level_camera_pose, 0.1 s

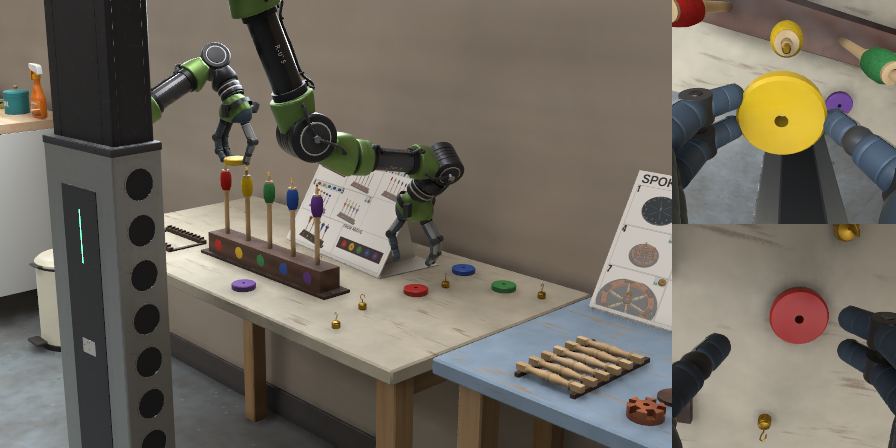R 178 655 2120, 1 100 -1, 86 -1 -50, 69, tips 0 -44 145, 12 42 147, -12 43 146. L -245 458 2303, -2 100 1, 78 2 -62, 49, tips 0 33 145, 12 -33 146, -12 -34 147. Base. Camera 740, 0 26 96, 100 0 0
R545664780501600499586499450069t500500500i500500500m500500500 L439614826498600501578502438049t500500500i500500500m500500500 B500500500

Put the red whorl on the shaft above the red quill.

R547669779501600499588499453070 L439614826498600501578502438034t500486497i500512498m500513498
